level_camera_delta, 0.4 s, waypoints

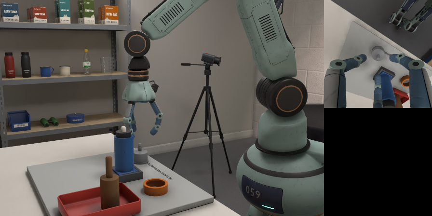R -66 256 962, 1 100 0, 51 0 -86, 62, tips 0 -39 146, 34 19 146, -34 19 147. Base. Camera 367, 0 19 98, 100 0 0

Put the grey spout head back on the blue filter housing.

R501570498500500500499t500499500i500500500m499500500 B500500500
